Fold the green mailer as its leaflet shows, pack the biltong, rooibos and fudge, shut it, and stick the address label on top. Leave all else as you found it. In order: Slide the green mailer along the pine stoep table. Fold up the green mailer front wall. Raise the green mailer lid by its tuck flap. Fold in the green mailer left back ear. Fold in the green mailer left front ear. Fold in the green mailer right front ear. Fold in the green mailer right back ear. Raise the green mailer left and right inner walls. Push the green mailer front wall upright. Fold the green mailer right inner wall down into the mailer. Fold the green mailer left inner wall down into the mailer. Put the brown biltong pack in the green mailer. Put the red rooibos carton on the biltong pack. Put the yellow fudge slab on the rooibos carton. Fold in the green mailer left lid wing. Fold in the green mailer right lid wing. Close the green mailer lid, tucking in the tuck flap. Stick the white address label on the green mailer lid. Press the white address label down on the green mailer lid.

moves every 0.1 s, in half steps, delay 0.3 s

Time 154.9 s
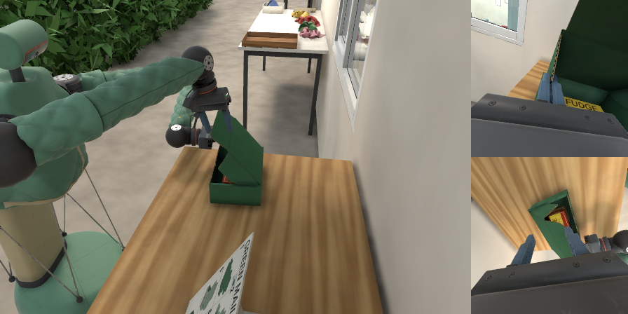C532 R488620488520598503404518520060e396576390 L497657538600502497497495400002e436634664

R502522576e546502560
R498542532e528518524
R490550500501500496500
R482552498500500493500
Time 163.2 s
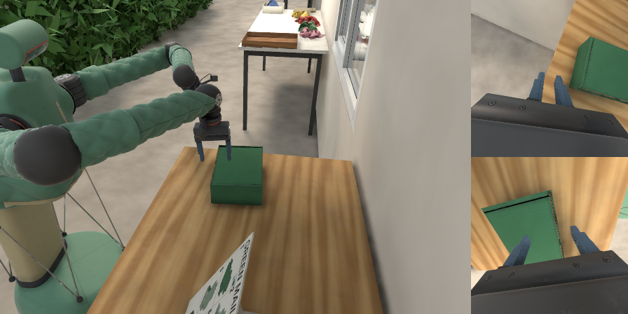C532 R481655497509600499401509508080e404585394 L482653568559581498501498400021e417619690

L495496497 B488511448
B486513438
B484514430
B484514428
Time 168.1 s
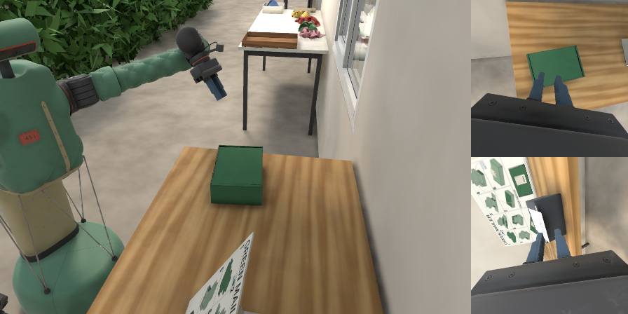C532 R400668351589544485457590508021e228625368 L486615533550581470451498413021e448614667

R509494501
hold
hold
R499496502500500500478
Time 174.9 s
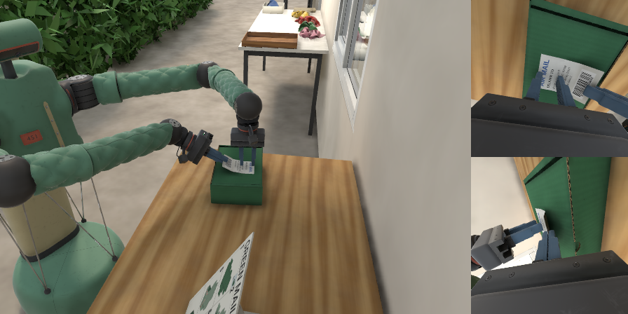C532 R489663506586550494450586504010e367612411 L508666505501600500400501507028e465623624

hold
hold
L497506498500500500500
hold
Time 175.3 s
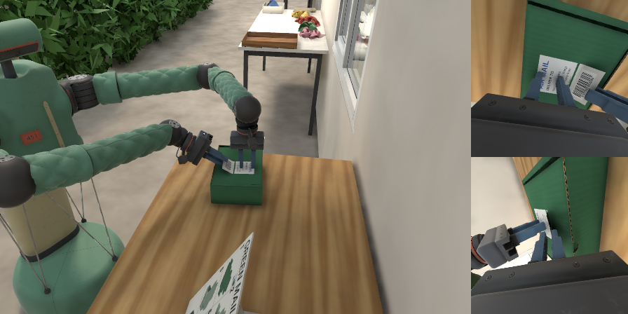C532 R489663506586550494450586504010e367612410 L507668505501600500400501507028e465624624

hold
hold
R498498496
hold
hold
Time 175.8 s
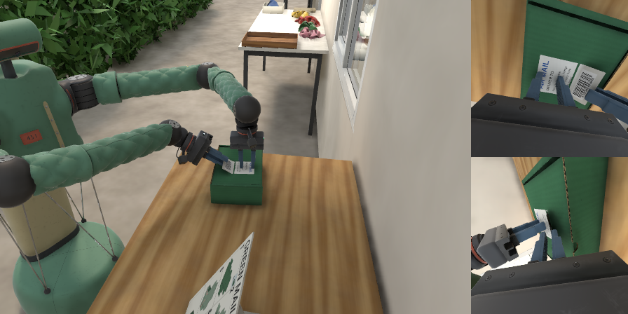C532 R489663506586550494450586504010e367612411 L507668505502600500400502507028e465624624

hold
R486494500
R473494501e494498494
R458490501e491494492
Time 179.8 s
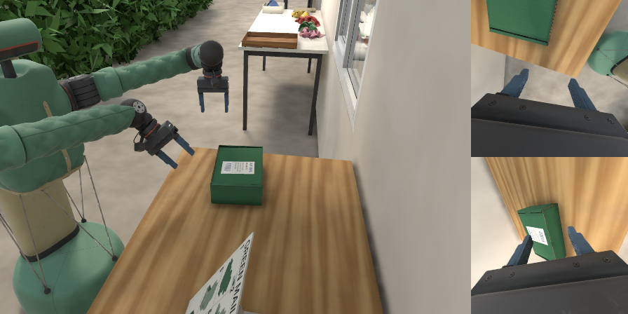C532 R456650488567574495426567505070e341593393 L477637555502600499400502507080e446618672

hold
R496494502 L494494501
R496494502 L494494498
hold
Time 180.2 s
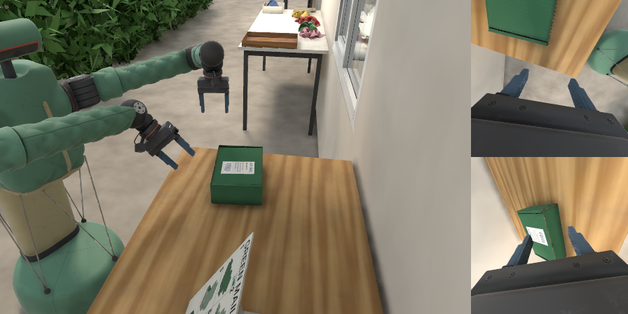C532 R457650488567574496426567505070e341593393 L478638554502600499400502507080e446618672

L497496498
hold
hold
hold
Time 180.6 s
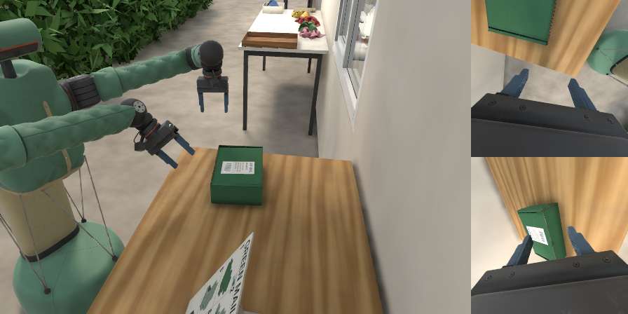C532 R456650488567574496426567505070e341593393 L477637554502600499400502507080e446618672

hold
hold
hold
hold
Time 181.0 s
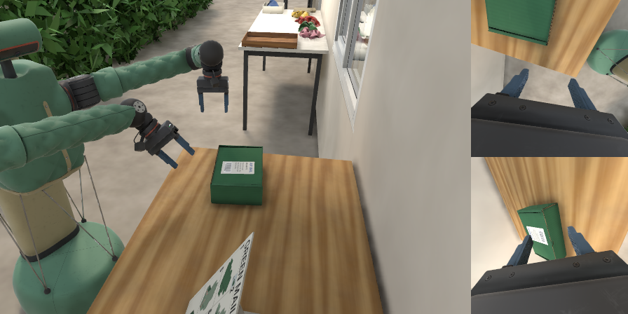C532 R456650488567574495426567505070e341593393 L477637554502600499400502507080e446618671

hold
hold
hold
hold
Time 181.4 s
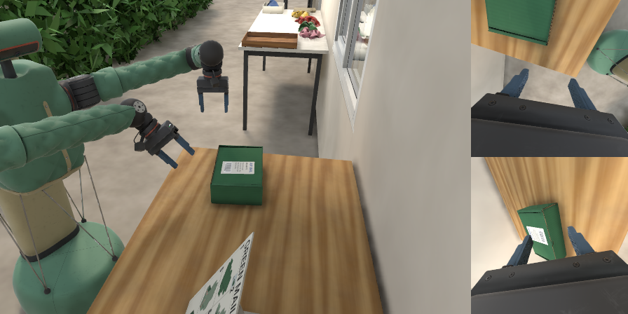C532 R456650488567574496426567505070e341593393 L477637554502600499400502507080e446618671

done
